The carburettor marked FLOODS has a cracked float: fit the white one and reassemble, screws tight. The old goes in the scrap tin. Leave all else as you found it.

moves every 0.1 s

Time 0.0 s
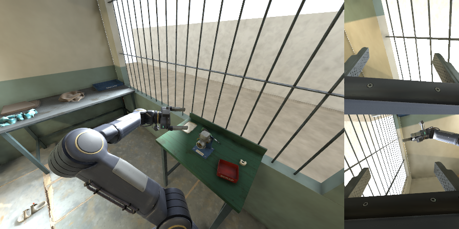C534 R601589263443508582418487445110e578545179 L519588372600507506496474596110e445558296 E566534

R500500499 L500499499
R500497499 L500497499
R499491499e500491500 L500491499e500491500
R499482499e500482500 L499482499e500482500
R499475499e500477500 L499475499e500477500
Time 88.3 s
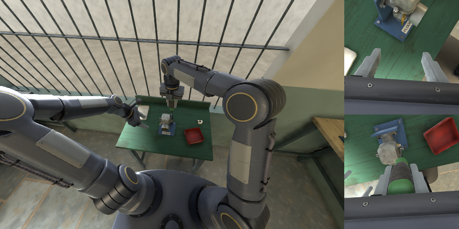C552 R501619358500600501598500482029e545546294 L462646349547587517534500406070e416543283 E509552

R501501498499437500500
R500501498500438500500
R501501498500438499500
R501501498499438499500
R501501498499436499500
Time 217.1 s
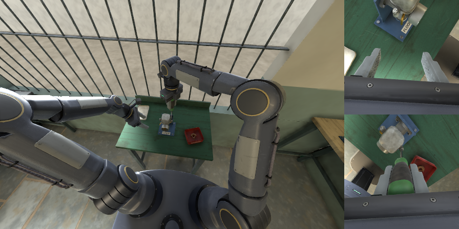C552 R500620358500600501579500561029e551548299 L461645348547587518535500406070e416543282 E509552

R501501498499563500500
R501501498499564500500
R501501498499562500500
R501501498499564500500
R501501497500564500500
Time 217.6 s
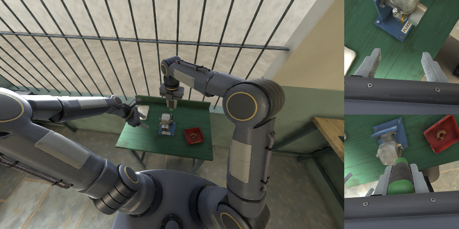C552 R501620358500600500590500457029e544546294 L461645348547587518535500406070e416543282 E509552

R500501497500562500500
R500501498500560501500
R500496498499538501500
R500492498500511501500
R500492499500479500500
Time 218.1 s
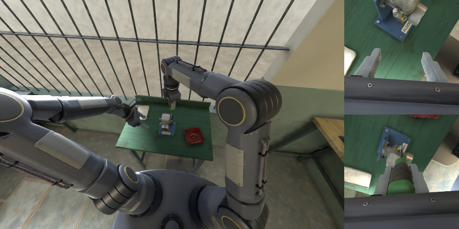C552 R500619358500600500537500407029e540544291 L462645348547587518535500406070e416543282 E509552

R501495499500454500500
R502499499500441500500
R502499499500437500500
R501499499500437500500
R500499499500439500500
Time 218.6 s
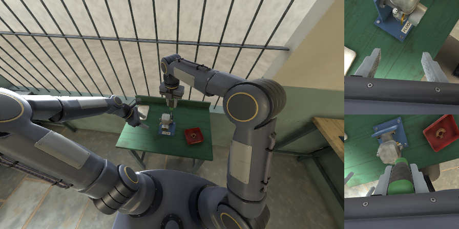C552 R501618358500600500597500476029e545546294 L462645348547587518535500406070e416543282 E509552

R500499499500438500500
R501499499500438500500
R501499499500438500500
R501499499500437501500
R500499499500438501500
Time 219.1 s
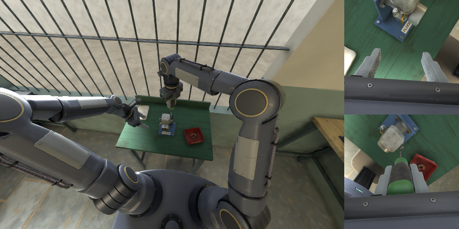C552 R500618358500600500565500576029e551548299 L462645348547587518535500406070e416543282 E509552

R501499499500438500500
R501499498501437500500
R501499498501437500500
R500499498501438500500e511509511
R500500499500437500500
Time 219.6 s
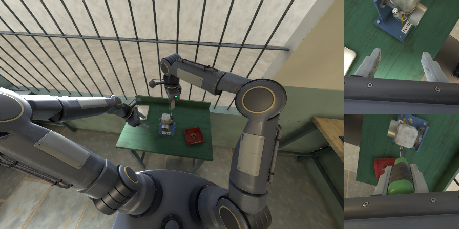C552 R500618358500600500462500592029e556552303 L461645348547587518535500406070e416543282 E509552

R501500499500438500500
R501499499500438500500
R501499498500438500500
R501499498500437500500
R501499498500438500500
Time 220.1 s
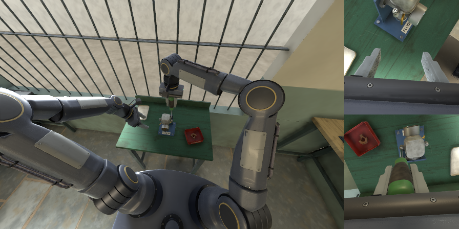C552 R500618358500600500400500508029e561557307 L461646348547587518535500406070e416543282 E509552

R501499498500442500500
R501499499500463501500
R501499499500484501500
hold
hold
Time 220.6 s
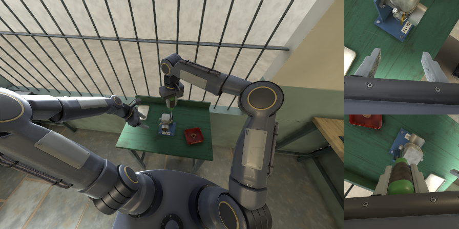C552 R500618358500600500411500454029e562559309 L461646348547587518535500406070e416543282 E509552

R501504499
R501508499501504500500
R501508499500524500500
R500502499500546500500
R500501499500559500500
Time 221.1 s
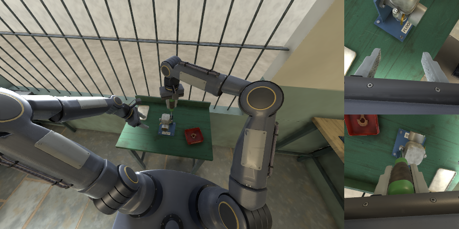C552 R500620358500600500401500484029e561558309 L461646348547587518535500406070e415543282 E509552

R500501499500563500500
R501501499500562500500e493494494
R501501499500563500500
R501501499500562500500
R501501499500561500500
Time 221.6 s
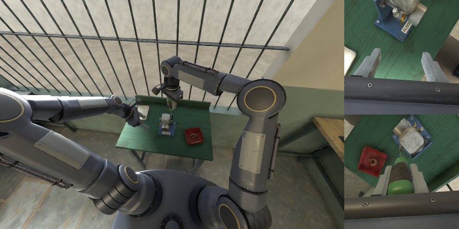C552 R500620358500600500440500580029e558553305 L461645348547587518535500406070e416543282 E509552

R501501499500562500500
R501501499500563500500
R501501499499564500500
R501501499499563500500
R501501498500562500500
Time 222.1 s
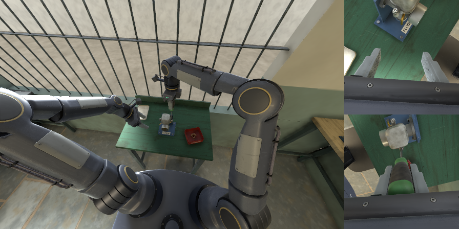C552 R500620358499600500544500590029e553549300 L461645348547587518535500406070e416543282 E509552

R501501498500562500500
R501501498500562500500
R501501499499562500500
R501501498499562500500
R501501498500562500500
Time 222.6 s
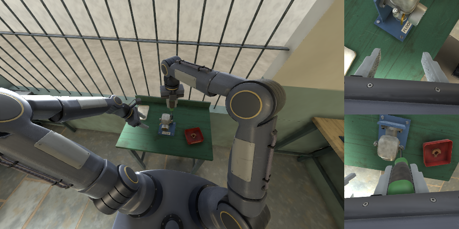C552 R501620358500600500600500503029e547547296 L462645348547587518535500406070e416543282 E509552

R500501498500563500500
R500501498500563500500
R500501498500562500500
R501501498500560500500
R501501499500539501500
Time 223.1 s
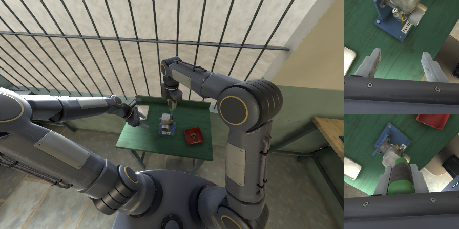C552 R501620358500600500552500414029e540545292 L462645348547587518535500406070e416543282 E509552

R501501499500518501500
hold
hold
R500500499500497500500
R501498499500493500500
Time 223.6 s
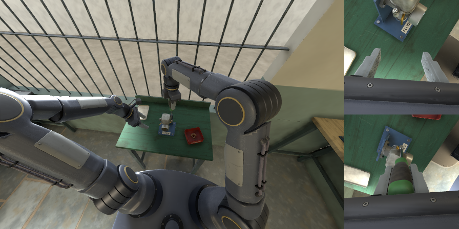C552 R501620358500600500540500408029e539545291 L462645348547587518535500406070e416543282 E509552

R501490499500493500500
R501480498500496501500
R501471496501493505500
R502470494501487511500 L503496498500501499485
R505480492503478519500 L516479497502505496500
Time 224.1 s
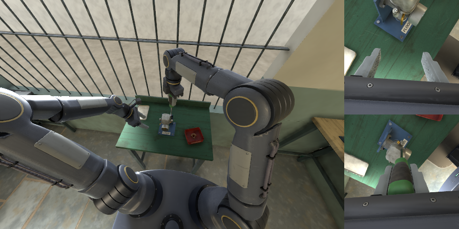C552 R501610357493600501553504415029e544542289 L462645348548586517535500406070e416543282 E509552

R506493490505470525500 L529461496503508492500
R507501487509465530500 L536451494504510489500
R507504485513463533500 L537449494505510488500
R507505485518465534500 L537449494505510488500
R507505486521468533500 L535451494505509489500
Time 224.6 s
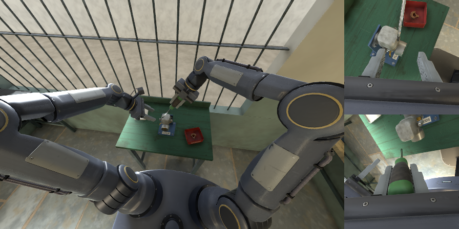C552 R503610351444583499577551461029e570541284 L478622346564576514520502402055e421538273 E509552

R508505487526470533500 L535450494506509488500
R509504487528474533500e550521505 L535451494506509488500
R506501490520483523500 L524466496504506492500
R503500495510493511500 L511485498
L501498499500501499500
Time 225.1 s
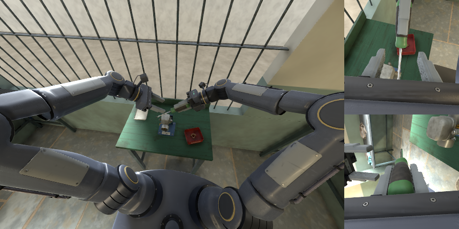C552 R506612346414552497551585511029e589548285 L491604344575565512509508401055e424536268 E509552

hold
hold
hold
hold
R500500499 L499500499
R500500499500499500500
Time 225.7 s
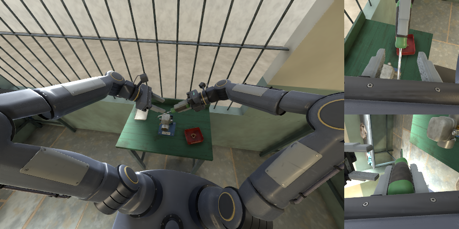C552 R506612346414552497551585511029e589548285 L491604345576564511508507401055e424536269 E509552

hold
hold
hold
L511509500
L521517501
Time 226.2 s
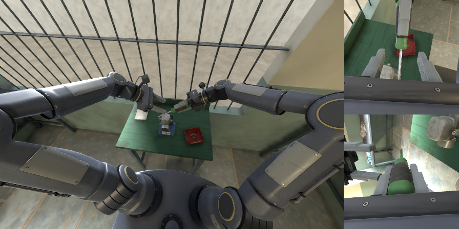C552 R506612347414552497551585511029e589548286 L494607345576564511508507401055e423537271 E509552

L527522502e483512528
L524520503
R500499499 L519516502
L514511501
L508506499
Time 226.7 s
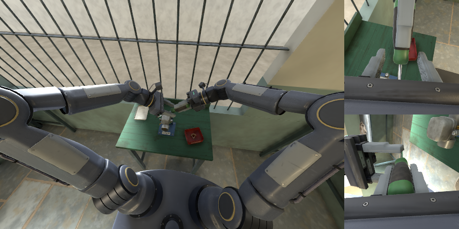C552 R506612346414552497551585511029e589548285 L504615346576564511508507401055e417542283 E509552

hold
L500499499
L500499499500500500460
L500499499500500500460
L500499499500500500460
hold
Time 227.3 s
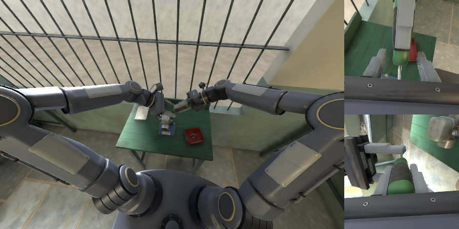C552 R506612346414552497551585511029e589548285 L504615346576564511508507401045e417542284 E509552

L500499499501500500460
L500499499501500500462
L500499498500500500500
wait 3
R500500500500501500526
hold
